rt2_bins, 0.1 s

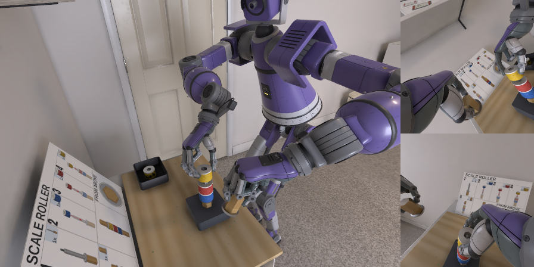R 507 291 186, 0 46 -89, 100 2 0, 37, tips 15 21 124, 24 72 125, 6 74 125, -10 43 56. L 511 458 232, 41 -11 -91, -82 40 -41, 12, tips 15 -28 124, 15 -66 125, 7 -45 63, -10 -43 55. Base. Camera 712 745 607, -35 -78 -51, -90 44 -7

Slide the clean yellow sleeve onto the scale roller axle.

0 128 128 126 128 128 128 199 128 128 128 128 128 128 128 128 128 128 128 128 128 128 128 128 128 128 255 128 128 128 128 128 128 128 128 128 128 128 128 128 128 128
